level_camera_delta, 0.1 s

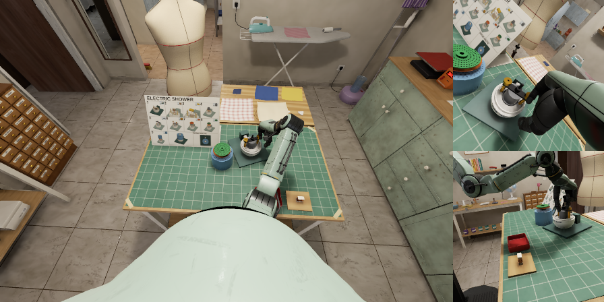R 197 738 596, -1 100 -1, -33 1 95, 23, tips 20 26 149, 21 82 150, 8 53 89, -14 48 79. Camera 1750, 0 81 58, 100 0 0

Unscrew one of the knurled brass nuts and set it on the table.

R506501513500500500502t500500500i498504500m500500500r500500500
